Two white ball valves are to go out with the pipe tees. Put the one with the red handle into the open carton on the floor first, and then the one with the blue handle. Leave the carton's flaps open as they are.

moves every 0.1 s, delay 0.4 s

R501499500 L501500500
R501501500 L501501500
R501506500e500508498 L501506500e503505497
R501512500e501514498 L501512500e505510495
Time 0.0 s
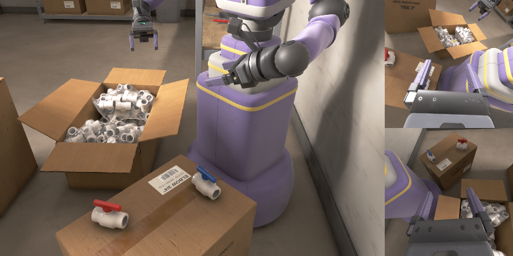C534 R459586491512551415401500486068e498529536 L512573410430541558556482581068e578544428

R501516500e501519497 L501517500e505515495
R501521501e500522496 L501522500e503517495
R501526500e498524494 L501526500e502518495
R501523500500500500500e498523495 L501523500500500500500e502518496
R501519500e500520497 L501519500e502518497
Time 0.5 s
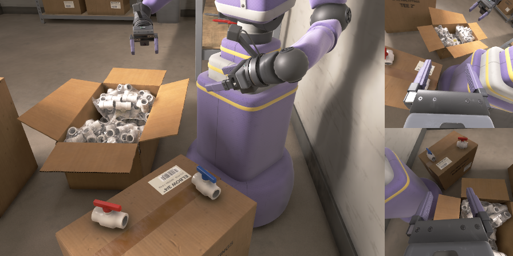C534 R459590491512551415401500486068e499532535 L512578410430541558556482581068e579546426

R500519500e499520498 L501519500e502518497
R501520500e499520498 L501520500e502518496
R501519500e500520498 L501520500e501518497
R501518500e500519498 L501518500e501518497
R500518500e499519498 L501518501e502517497
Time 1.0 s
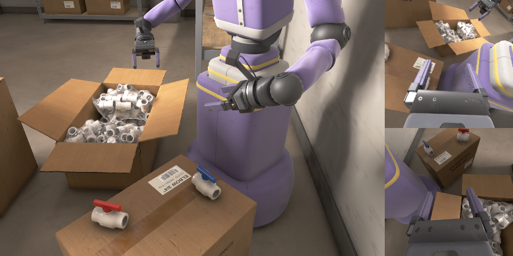C534 R459603491512551415401500486068e499544533 L513591411430541558556482581068e581556424

R500519500e499520498 L501519501e502517496
R501520500e499521497 L500520500e501518496
R501519500e500520498 L500519500e501518496
R501519500e500520498 L501519500e502518496
R500520501e499521497 L501520500e502518495
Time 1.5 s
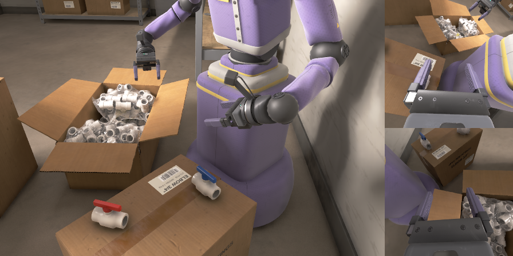C534 R459614491512551415401500486068e498555532 L513602411430542558556482581068e582566423

R500519500e499521497 L501519500e502517494
R500516499e501519498 L500516500e503516494
R500510500e502515500 L500511500e504512494
R500504500 Le503505495
hold
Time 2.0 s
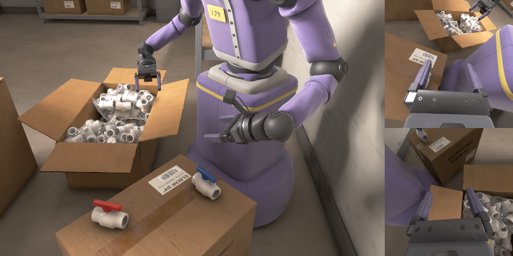C534 R459626492512551415401500486068e498567531 L513613411430541558556482581068e583575421

L501500500
hold
hold
R501500500499495510500 L494501496498499499470
R501500500497488520493 L487502490495498498500
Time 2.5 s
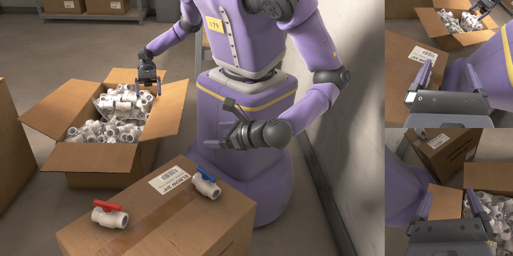C534 R459629491512551415401500486068e499573530 L512617411430541558556482581068e585580419

R500500500496483528500 L479503483492496496500
R500499500495479535489 L472504479490495494500
R501499500495476540500 L467505475488494493500
R501500500495475542495 L464505472486494493500
R501500500494475542500 L463505470486493492500
R500499500494475542496 L463505470486493492500
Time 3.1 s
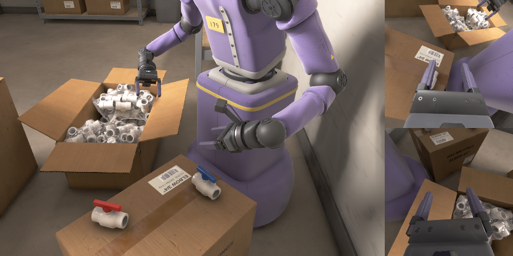C534 R459630491511551415408473472068e499574529 L507618406430548553553485584044e582582416

R500499500494474543500 L462504470486493492500
R501500500494474543495 L462504471486493492500
R501500500495475542500 L463504471486493492500
R501499500495475542495 L464504470486493492500
R500499500494475542500 L465506471486494493500
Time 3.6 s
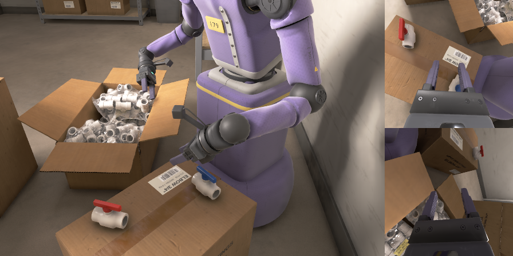C534 R459630491511551415475418448048e501576527 L487621391434568531542500591038e566587405

R500500500494476540497 L467509474487494493500
R501500500495479536500 L473516481490496495500
R501499500496482530500 L481522489494498497500
R501499500498487522500 L489521495497498499500
R501499501499492514500 L495516499
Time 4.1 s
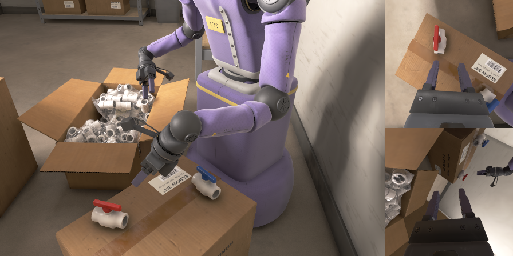C534 R459630491512551415564431467038e501577525 L466625374443582504532518593038e543586399

R501499501499496507500 L499509501
hold
hold
hold
hold
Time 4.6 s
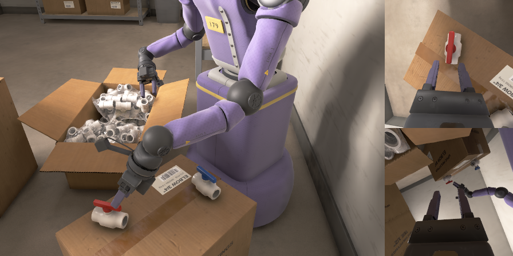C534 R459630491512551415596471495035e502578524 L456635368448585492529526592038e529582398

hold
R501499499
hold
R501499500
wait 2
R498498496501498502500 L499504499
R495497490503495504500 L497510498
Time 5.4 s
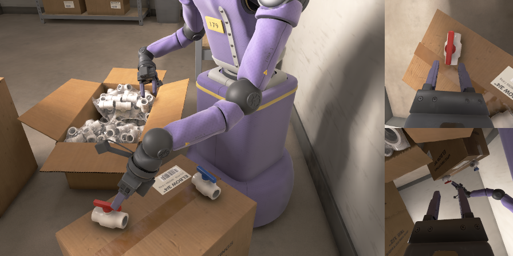C534 R459630491512551415596472497035e502578524 L456636369448585492529526592038e528582399

R491496483505492506500 L495512499
R488494478507490508500 L495511499500500500462
R485493474508488510500 L497506500
R484493473508487510500
R484493473508487510500
R485493475507488510500
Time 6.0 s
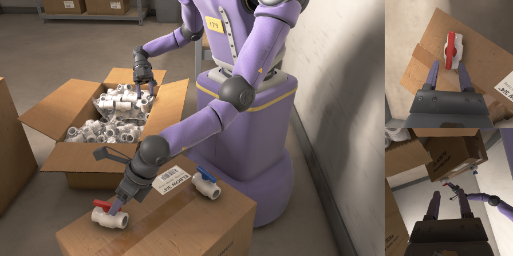C534 R456628486516557419598479504035e500578524 L454641368448585492529526592038e524580398

R491495485504493506500
R498497495501498502500
hold
hold
R501499500500500500500
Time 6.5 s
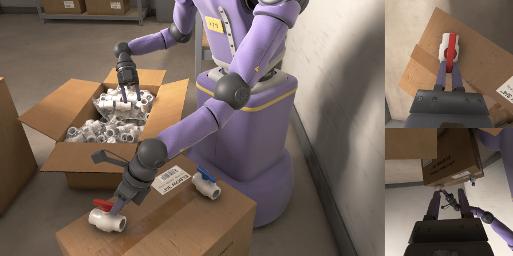C534 R447625471521571433597495525035e490580522 L453642368448585492529526592011e522579398

hold
hold
L502497501
hold
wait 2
R499499498501498502500 L502490501
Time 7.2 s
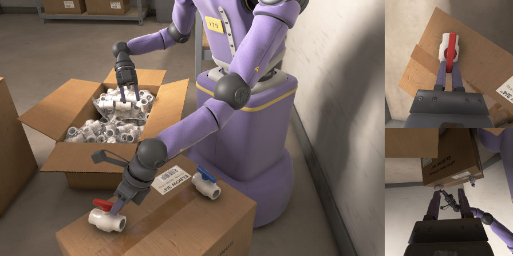C534 R447625471522572434596495526035e489580522 L453642368448585492529526592011e522579398

R498499494503495504500 L502480503500499501500
R498498489505492506500 L502475511503499505500
R497497486506490508500 L502474522506500509500
R495497485507488509500 L502483532508500512500
R495497484508487510500 L502495538510499515500e522514517
R495497483509487510500 L502500541511499516500
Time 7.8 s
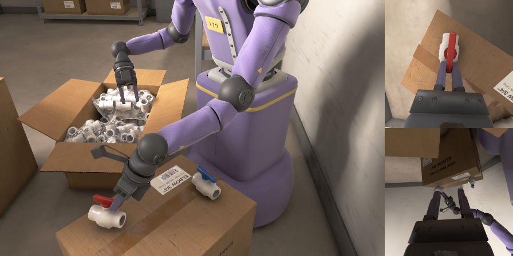C534 R446625469522574436596497529035e487580521 L453638368448585492528526592011e525581399

R494496482508487510500 L503501541511500516500
R494496483508487510500 L503500541511500516500
R494496483508487510500 L504500540511499516500
R494496483508487510500 L504500538511499515500
R494496483508487510500 L503500535510499513500
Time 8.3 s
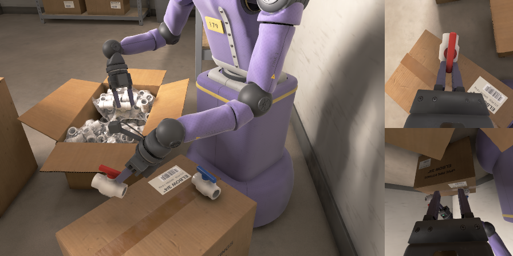C534 R444624461521586453586507551035e478580517 L454631386430571503522517596011e538589407

R494496483508487510500 L503499526507500510500
R494496482508487510500 L503499517504500507500
R494496482508487510500 L501499508
R494496483507487510500 L501499503501500501500
R493496483507487510500
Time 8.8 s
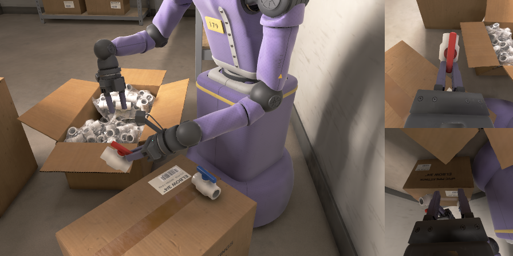C534 R440622451513595472568512572035e468580509 L456631407412546514517503598011e547592419

R494496482508487510500
R495495481508487510500
R496494478508487510500
R500494473508488510500
R506493468507488509500
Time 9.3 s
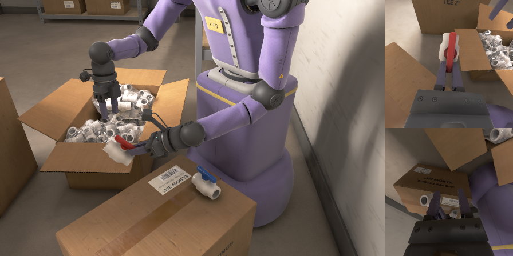C534 R435621441500599489545510589035e461579496 L456631412410540515517500599011e549592421

R517492463505492506500
R526494462502496503500
R526504471
R522514482
R517518491
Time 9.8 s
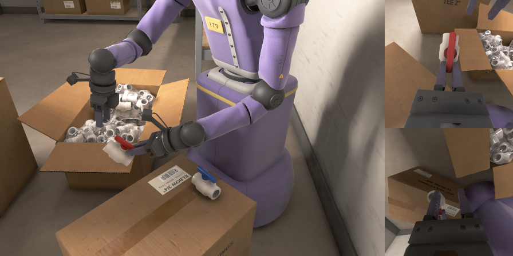C534 R435618427482598502520501598035e458577480 L456632412410540515517500599011e549592421

R511516497
R505509500
hold
hold
hold
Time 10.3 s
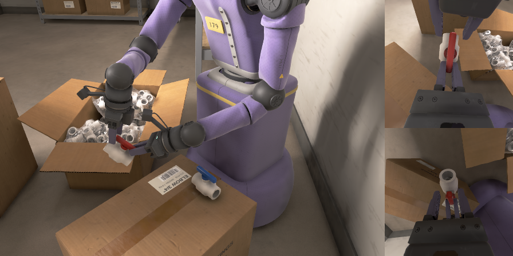C534 R446622413479598504517500599035e464578467 L456631412410540515517500599011e549592421

hold
L500499500
L499499500
hold
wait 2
R501499501500500501465
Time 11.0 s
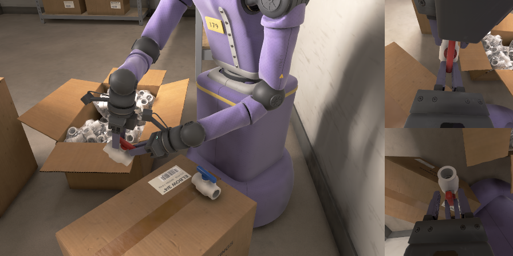C534 R448625413480598503517500599035e465579467 L456632412410540515517500599011e549592421

hold
R501499501500500500500
hold
hold
hold
L500499501500500500527
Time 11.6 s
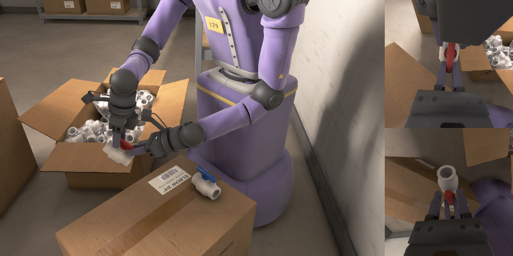C534 R448625413479598503517500599024e465579467 L456632412410540515517500599011e548592421

hold
hold
hold
hold
hold
R496498501 L505497499
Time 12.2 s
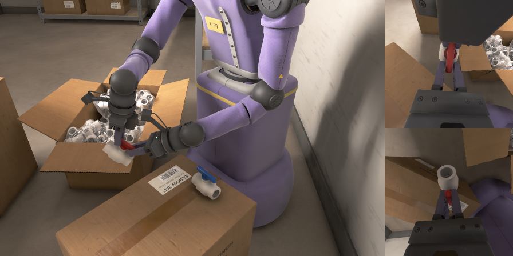C534 R448625413479598504517500599011e465579467 L456632412410540515517500599024e548592421

R488496502 L511494498
R481495510 L520491497500501500500
R477495522500500501500 L531487495499502499500
R481497535500499502500 L536487492496504496500
R489500545500499502500 L535491489494508492500
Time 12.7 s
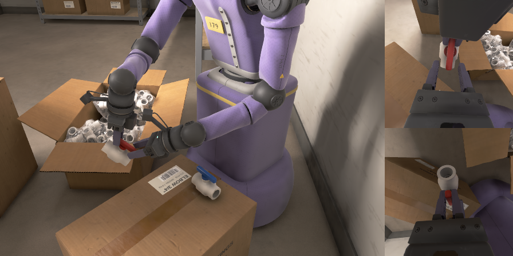C534 R446625413479598504517500599011e464579467 L457631411410540515517500599038e549592421

R495503550501499502500e500504546 L533495489493510489500
R497504552501499503500 L530498489492511489500
R497504553501499503500 L527499489491511489500
R497504553501499502500 L526499488491511489500
R498504552501499502500 L527498489492511489500
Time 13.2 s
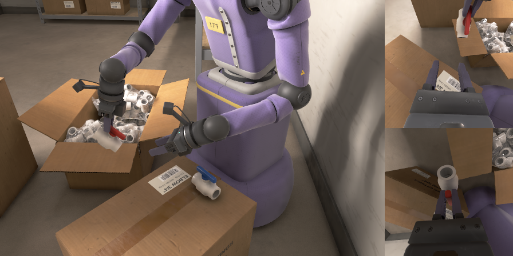C534 R437624430477597503516501599011e459578481 L474626407415549520526505596038e564590418

R498504552501499503500 L527498489492511489500
R497504552501499503500 L527499488492511489500
R497504552501499502500 L527498488492511489500
R497504553501499502500 L527498488492511489500e508485478
R497503553501499503500 L527498488492511489500
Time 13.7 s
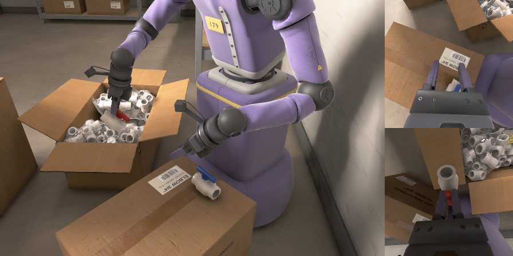C534 R435627459472596503513501599011e461574509 L489625401433569527547512587038e573585407

R497503552501499503500 L527499488492510489500
R497503552501499503500 L527502488492510489500
R498503551 L523509490492510490500
R498504551500499502500 L516518494494508492500
R498508551500499503500 L509522498497505495500
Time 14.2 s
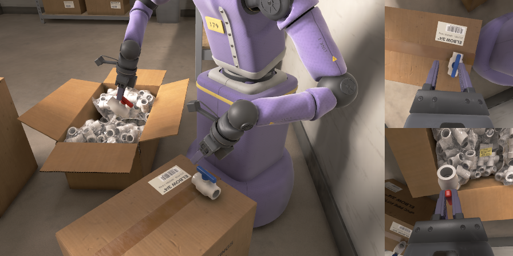C534 R433629488467594503511500599011e461553529 L504624394455586526567512573038e579576396

R500513550501499503500 L502520500
R502521544 L499513501
R504531536500500502500 L500505501
R507539525500500502500
R509545512
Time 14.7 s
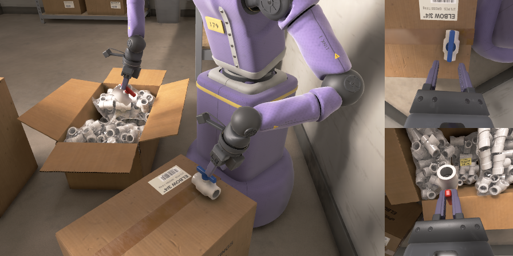C534 R431634517463593503509501600011e455535529 L513632390472593522578509562038e580574393

R509547502
R509545498
R508537496500500501500
R505528496
R504521497
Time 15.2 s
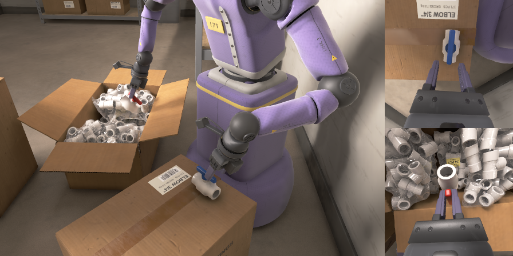C534 R434655531461592503508500600011e467554533 L513635391472593522578509562038e579575394

R502517498
R504513499500500500519
R505507499
hold
hold
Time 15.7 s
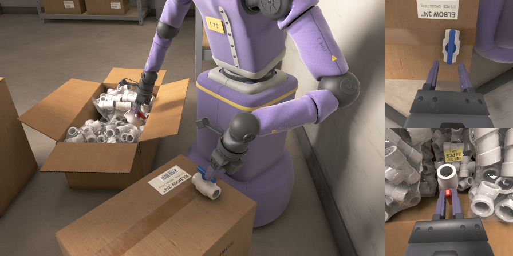C534 R437672531461592503507500600011e477576522 L513635391472593522578509562038e579575394

hold
hold
R501499500
hold
hold
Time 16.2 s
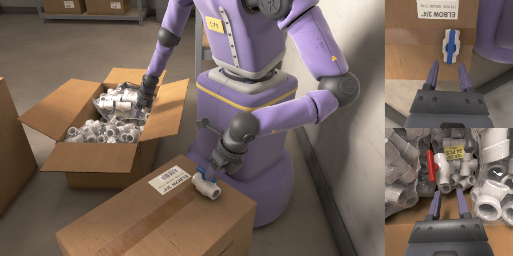C534 R438674530461592503507500600030e479582515 L513635391472593522578509562038e578575394

hold
hold
hold
L501500500
hold
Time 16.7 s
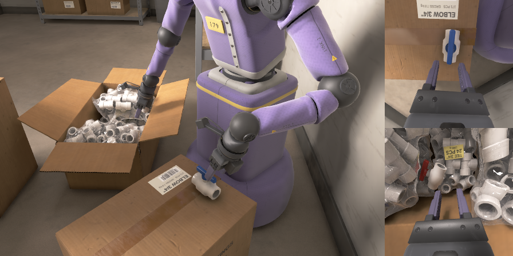C534 R438674530461592503507500600030e479581515 L513635390472593522578509562038e578575394

hold
L500500500
hold
R499498501 L501500500
R497492501500500501500 L500506502500499500500
R496484500 L499512504
R497475499 L498513504499499500500
R497467501500500500503 L497512503499499500462
R496460502 L498508502
R494455501
R493453501
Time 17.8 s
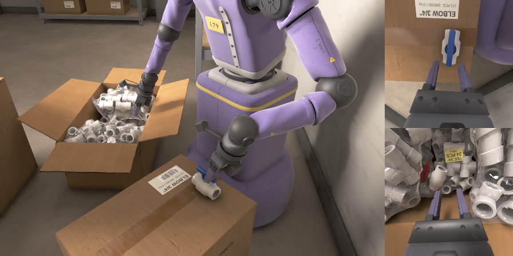C534 R436671530460592503507500600030e478577521 L513638391472593522577509563038e577577395

R492454501500500500500
R492458500
R493462499499500500500
R495471499
R496480500
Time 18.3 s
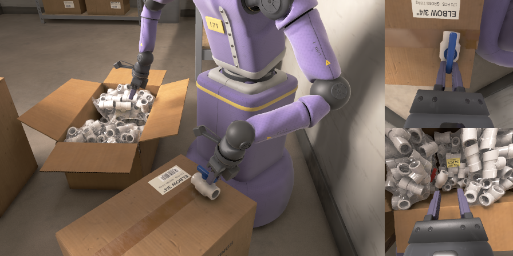C534 R434649531460592503508500600033e465551533 L512642392472594521577509563011e576579397

R497489500
hold
hold
hold
Re504500505
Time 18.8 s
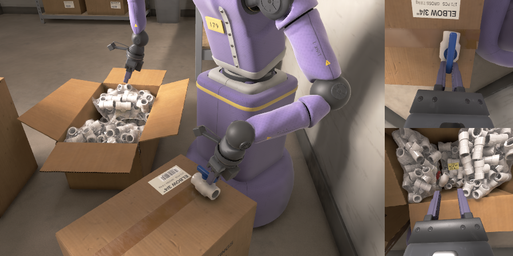C534 R431631531461592503508500600033e454532528 L512642392472594521577509563011e576579397

hold
Re506501506 Le498501500
hold
Re504501504 Le499502500
hold
Re504501504 Le499502500
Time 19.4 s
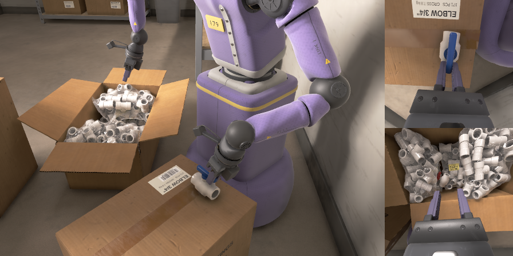C534 R430631531461592503508500600033e455531529 L512642392472594521577509563011e576578397

hold
Re504501504 Le500501500
hold
Re503502504
R501499499 L500497500
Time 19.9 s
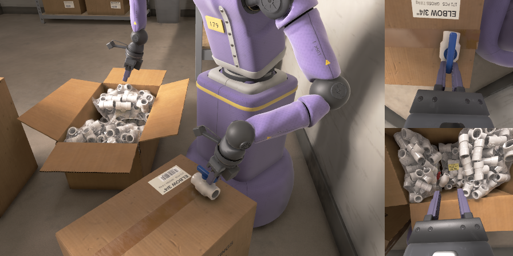C534 R431631531461592503508500600033e457532531 L512642392472594521577509563011e576579397

R502498491500501500500 L500490500
R504496482500502499500 L498482501501500501500
R505494471500503499500 L491476506504498503500
R507494462499504498500 L482476511507497506500
R508493456499505498500 L472485516509496510500e489508502
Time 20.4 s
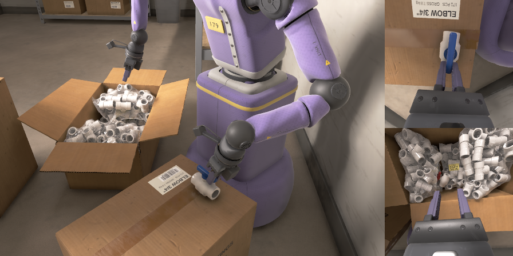C534 R430631530461592503508500600033e459532533 L511641392472594521577509563011e576579397

R509492452499506497500 L466495520511494512500
R509492451499506497500 L464500521512493512500
R509492452499505498500 L464501521512493512500
R509492452499505498500 L464500521512494512500
R509492451499506497500 L464500521511494513500
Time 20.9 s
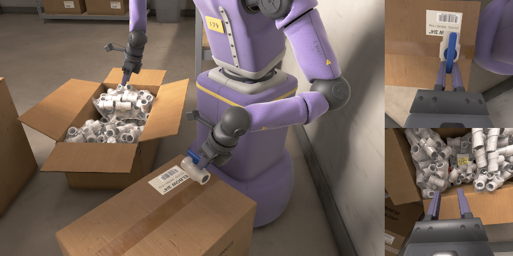C534 R433628513463593505515501599033e458532532 L503631397463589528573510567011e575579397

R508492451499506497500e488529478 L464500520511493513500
R508492452499505498500 L464500520512493512500
R508492451499505498500 L464500520512494512500
R509493451499506498500 L465500520511494512500
R509492451499506498500 L468500519511494511500
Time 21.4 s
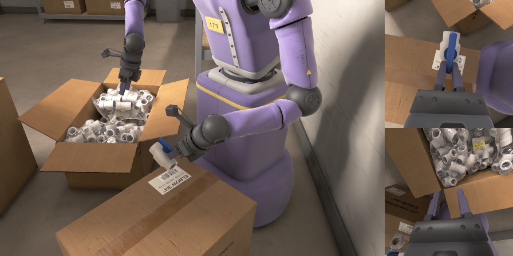C534 R438624486470595508526501597033e454544526 L483632408440570540562509578011e564587405

R508492451499506498500e492520456 L473499516510494510500
R508492452499505498500e493514453 L480499512507496507500
R509492452499505498500 L487500508504497505500
R509492452498505497500
R510496456498505498500
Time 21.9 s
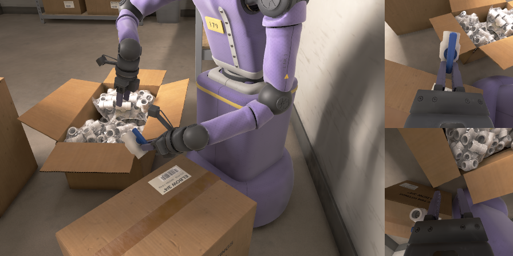C534 R442620458475596509536500593033e448560508 L463632419423545544551503586011e550591415

R511507468499503499500 L501498500
R511516480499502499500
R510518490
R507515496
R503508499
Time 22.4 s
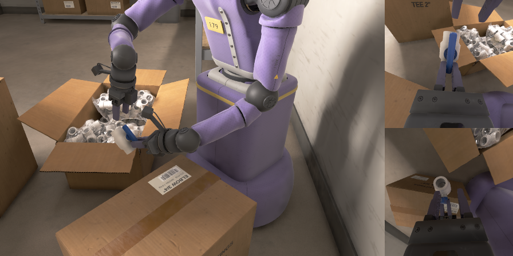C534 R447616432480598510545500589033e448566482 L456632422417536543546500589011e544592419

hold
hold
R501499501500500500467
hold
hold
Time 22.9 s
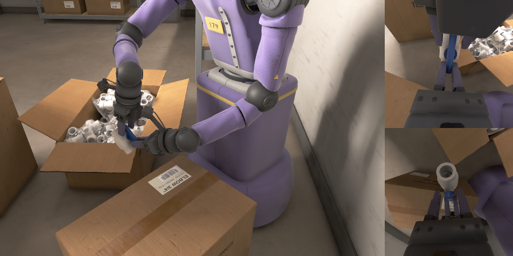C534 R451624425481598510547500588033e452570476 L456632422417536543546501589011e544592418

hold
hold
hold
L500499500500500500527
hold
hold
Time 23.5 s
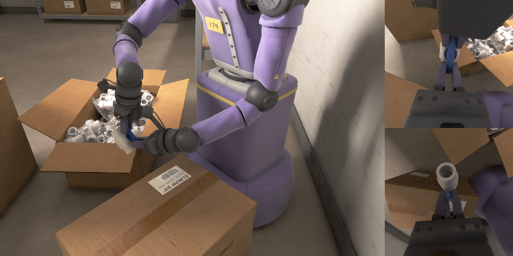C534 R451624425482598509547500588012e452570476 L456632423417536543547501588011e544592419

hold
hold
R496497503 L505497499
R489496507 L510495496
R482495516500499501500 L517491492
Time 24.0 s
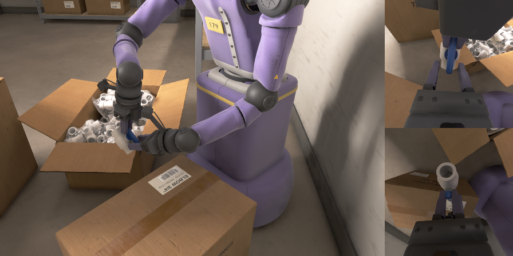C534 R451624426482598510547500588011e452570476 L456632422417536543547501588038e544592418

R478495526500498501500 L524488488
R483498537500496500500 L527486486
R490502546501495500500 L528486486
R493504550501495501500 L523488489
R494505550501494501500 L516491492
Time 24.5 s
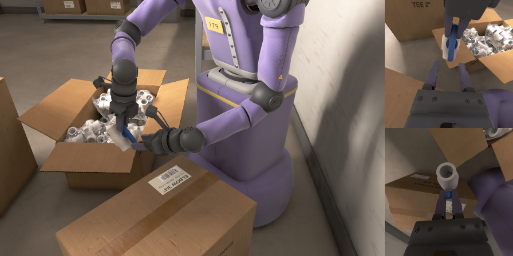C534 R446623429481598509546500589011e450569480 L460630420417536543547501588038e549592418

R495505550501494501500 L510495495
R495504550500495501500
R495504550500495500500 L501499500
R495505550501494500500
R495505550501494501500
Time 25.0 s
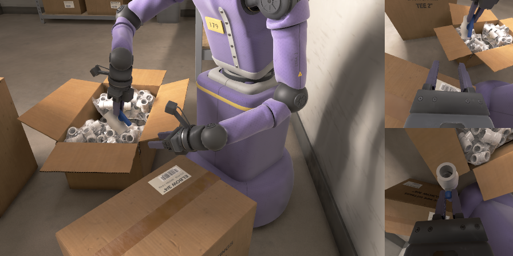C534 R439625454480598508538500593011e448562504 L473624414417536543547500588038e562590415

R495504550501494501500
R495504550501494501500
R495504550500494501500
R495505549500494501500
R495507549501495501500
